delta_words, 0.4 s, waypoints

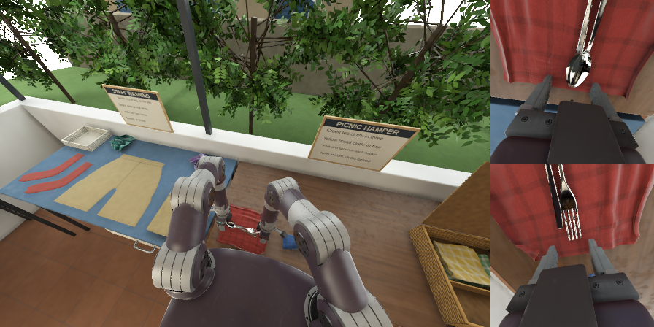R 105 933 309, 0 100 1, 29 -1 96, 62. L -118 942 383, 1 100 0, -29 0 -96, 76. Base. Head 15 48. Camera 955, 0 74 67, 100 0 0

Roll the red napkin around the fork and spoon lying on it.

R left 56 down 2 away 16 tipaway 0 L left 1 down 2 tipaway 0 open 1 B500500500
